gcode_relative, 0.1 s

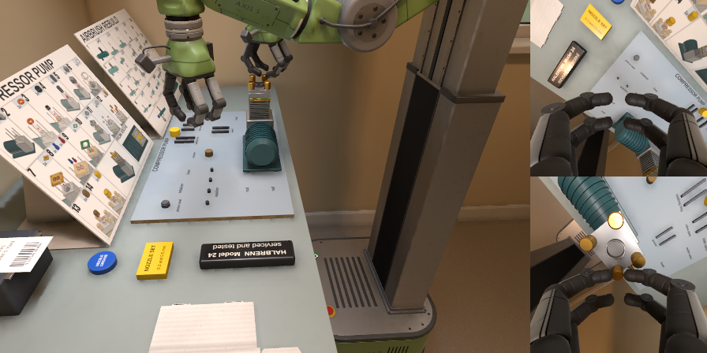R 338 -71 997, -7 -10 -99, 83 -56 0, 13, tips 19 -15 131, 18 15 131, -18 15 130, -18 -14 130. L 490 239 1007, 0 0 -100, 65 -76 0, 15, tips 19 15 131, 18 -16 131, -18 -15 130, -18 15 130. Base. Camera 390 846 1278, -4 -83 -55, -100 5 0

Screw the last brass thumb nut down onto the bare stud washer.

T1 G91 G1 X0.3 Y-0.1 Z-0.3 A0.0 B0.0 C0.0 S12.5
T1 M100 (index) 0.0 -1.4 -0.5
T1 M100 (middle) 0.0 -1.5 0.0
